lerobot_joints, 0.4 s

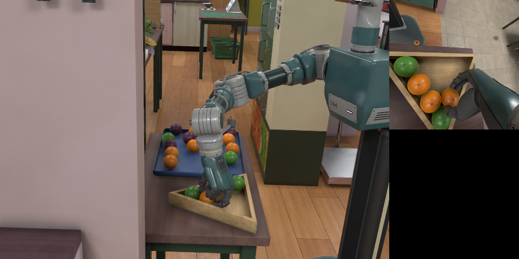R joints 76 4 -78 64 82 -89 -62, 562 92 808, 21 -38 -90, -46 78 -44, 39, tips 15 18 124, 24 72 125, 6 72 125, -10 42 56, -22 42 51. Torso joints 597. Camera 973 1044 1419, -33 -87 -37, -94 34 3
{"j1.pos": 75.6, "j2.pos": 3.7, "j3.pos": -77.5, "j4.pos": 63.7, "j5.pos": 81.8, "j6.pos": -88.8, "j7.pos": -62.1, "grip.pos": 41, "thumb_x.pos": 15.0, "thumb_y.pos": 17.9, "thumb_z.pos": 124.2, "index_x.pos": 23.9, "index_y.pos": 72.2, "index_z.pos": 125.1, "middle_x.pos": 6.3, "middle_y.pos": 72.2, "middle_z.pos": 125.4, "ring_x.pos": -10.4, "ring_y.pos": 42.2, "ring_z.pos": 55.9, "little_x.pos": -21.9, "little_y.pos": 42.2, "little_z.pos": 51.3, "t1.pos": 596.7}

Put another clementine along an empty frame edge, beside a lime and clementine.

{"j1.pos": 75.6, "j2.pos": 3.7, "j3.pos": -77.5, "j4.pos": 63.7, "j5.pos": 81.8, "j6.pos": -88.8, "j7.pos": -62.1, "grip.pos": 47, "thumb_x.pos": 14.9, "thumb_y.pos": 15.0, "thumb_z.pos": 124.3, "index_x.pos": 23.9, "index_y.pos": 75.6, "index_z.pos": 125.3, "middle_x.pos": 6.3, "middle_y.pos": 75.6, "middle_z.pos": 125.5, "ring_x.pos": -10.6, "ring_y.pos": 42.5, "ring_z.pos": 55.6, "little_x.pos": -21.2, "little_y.pos": 41.4, "little_z.pos": 52.1, "t1.pos": 596.8}
